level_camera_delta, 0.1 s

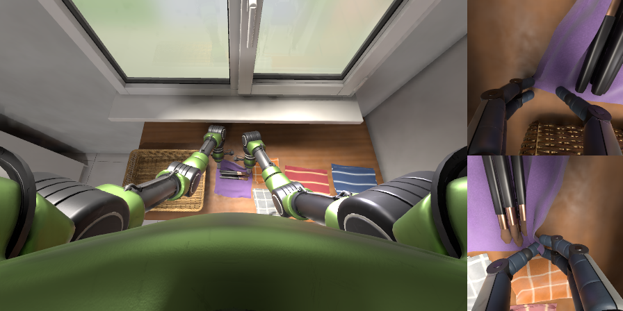R 84 971 311, 0 100 5, 0 -5 100, 0, tips 0 -13 143, 12 -1 145, -12 -2 144. L -82 991 348, 0 100 2, 0 2 -100, 32, tips 0 25 145, 12 -24 147, -12 -24 147. Base. Head 0 69. Camera 1016, 0 93 36, 100 0 0

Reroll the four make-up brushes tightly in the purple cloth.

R500500500500500500500t500516493i500487493m500489493 L501504499500500500499t500500500i500500500m500500500
